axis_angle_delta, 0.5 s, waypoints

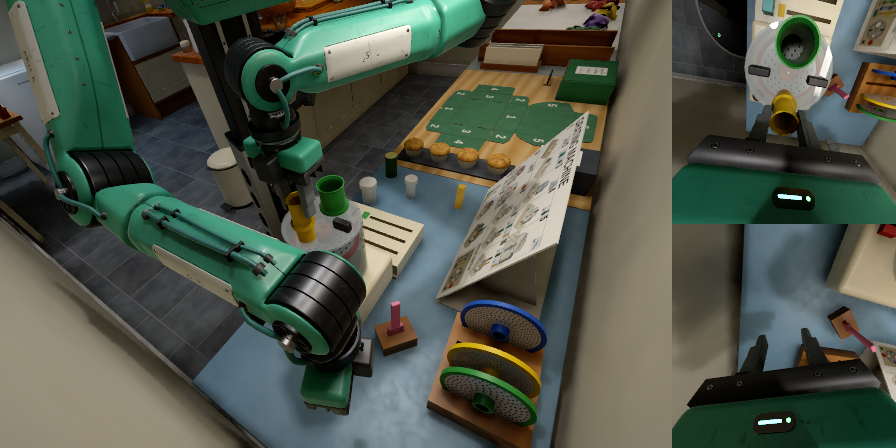R 620 -226 171, 0 0 -100, -70 71 0, 50. L 394 -135 297, 0 1 -100, 94 35 0, 36. Base. Camera 778 -278 628, -64 34 -69, 58 81 -13

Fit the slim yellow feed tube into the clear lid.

right position: 0.0 0.0 0.0; rotation: -0.98 0.20 0.02 0.1
left position: 0.0 0.0 -3.3; rotation: 0.70 0.68 0.22 0.2; gripper: 2.7
base: 0.0 0.0 0.0
